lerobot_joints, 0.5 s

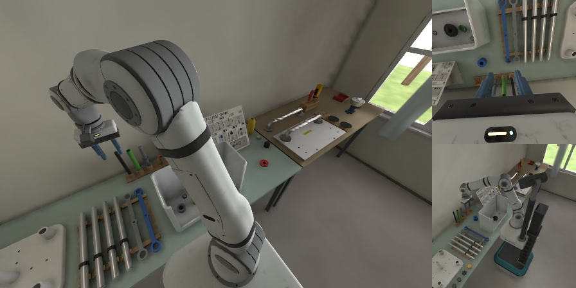R joints -26 18 95 0 67 27, 521 227 416, -1 0 -100, 2 100 0, 42. Torso joints 534. Base. Head -32 45. Camera -7 107 848, 60 -37 -71, -53 -85 0
{"j1.pos": -26.2, "j2.pos": 18.3, "j3.pos": 95.2, "j4.pos": 0.1, "j5.pos": 66.9, "j6.pos": 27.1, "grip.pos": 38, "t1.pos": 534.2, "forward.pos": 0.0, "left.pos": 0.0, "turn_left.pos": 0.0, "pan.pos": -31.8, "tilt.pos": 44.9}

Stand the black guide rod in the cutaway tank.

{"j1.pos": -23.2, "j2.pos": 35.0, "j3.pos": 77.1, "j4.pos": 0.4, "j5.pos": 68.0, "j6.pos": 23.0, "grip.pos": 38, "t1.pos": 534.2, "forward.pos": 0.1, "left.pos": 0.0, "turn_left.pos": 0.0, "pan.pos": -31.7, "tilt.pos": 44.9}
